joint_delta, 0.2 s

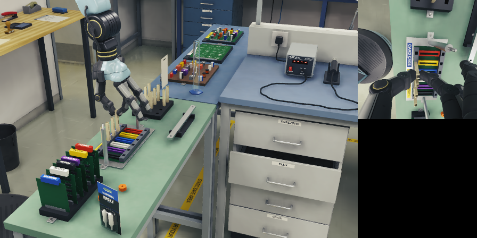R joints 7 31 -20 130 28 18 -9, 521 -210 846, 6 -6 -100, 76 -64 8, 1, tips 0 -13 175, 30 100 175, 0 11 177, -30 100 175. Torso joints 484. Camera 258 -1472 1470, 32 83 -46, 93 -36 0

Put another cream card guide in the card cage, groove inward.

R508507508499505493496499t500528484i500500500m500457471r500500500
